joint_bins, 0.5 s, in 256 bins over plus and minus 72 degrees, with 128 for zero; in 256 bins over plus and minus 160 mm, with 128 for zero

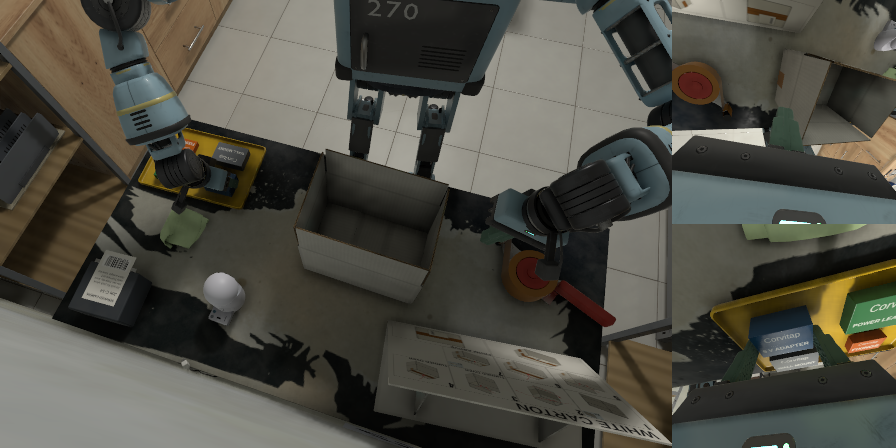R joints 89 59 -129 89 101 -63 30, 300 -428 786, -40 4 -92, -11 -99 1, 72. L joints 75 41 -59 99 87 -94 45, 458 172 1038, -5 -31 -95, -15 -94 32, 0. Torso joints 511. Base. Camera 768 -28 1727, -39 -9 -92, -17 98 -2

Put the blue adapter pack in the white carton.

138 135 137 144 121 109 131 145 128 128 128 128 128 128 128 1 128 128 128 128
